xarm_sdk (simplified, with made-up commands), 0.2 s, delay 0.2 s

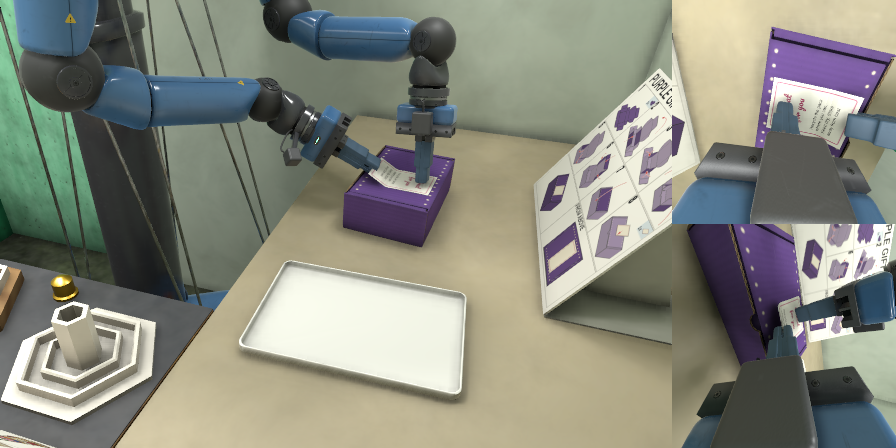R 406 0 92, 88 10 -46, 46 -6 88, 1. L 499 -1 87, 8 -21 -97, -99 10 -10, 0. Base. Camera 546 -811 483, -20 82 -54, 96 26 4
right.set_servo_cartesian([406.4, -0.2, 92.5, 117.3, -5.3, 93.4])
right.set_gripper_position(11)
left.set_servo_cartesian([499.0, -1.0, 86.9, -174.0, -11.7, -97.2])
left.set_gripper_position(0)
base.move(0.0, 0.0, 0.0)

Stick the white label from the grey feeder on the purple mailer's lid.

right.set_servo_cartesian([392.0, 1.0, 103.3, 117.2, -5.3, 93.4])
right.set_gripper_position(120)
left.set_servo_cartesian([498.6, -0.8, 83.4, -174.0, -11.8, -97.2])
base.move(0.1, 0.0, 0.0)
